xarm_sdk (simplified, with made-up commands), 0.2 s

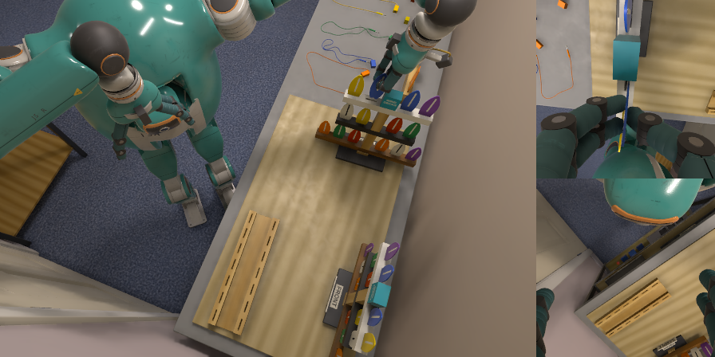R 262 -15 381, 0 0 -100, -19 98 0, 126, tips 0 -75 146, 12 74 147, -12 74 147. L 321 480 350, -16 -10 -98, 73 -68 -6, 0, tips 0 7 145, 12 -6 147, -12 -7 146. Base. Camera 664 57 985, -34 15 -93, 41 91 -1
right.set_servo_cartesian([262.2, -15.4, 380.7, 180.0, -0.1, -169.0])
right.set_gripper_position(850)
right.move_thumb(0.0, -74.9, 145.6)
right.move_index(11.5, 73.6, 146.7)
right.move_middle(-11.5, 73.6, 146.7)
left.set_servo_cartesian([320.8, 480.3, 350.3, -176.7, 10.5, 47.6])
left.set_gripper_position(0)
left.move_thumb(0.0, 7.1, 145.0)
left.move_index(11.5, -6.1, 146.5)
left.move_middle(-11.5, -7.4, 146.1)
base.move(0.0, 0.0, 0.0)

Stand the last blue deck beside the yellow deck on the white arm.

right.set_servo_cartesian([262.9, -15.5, 380.4, 180.0, -0.1, -169.0])
left.set_servo_cartesian([319.1, 483.6, 344.0, -176.3, 10.2, 46.7])
left.set_gripper_position(1)
left.move_thumb(0.0, -4.6, 139.2)
left.move_index(11.5, 3.8, 142.4)
left.move_middle(-11.5, 1.2, 142.5)
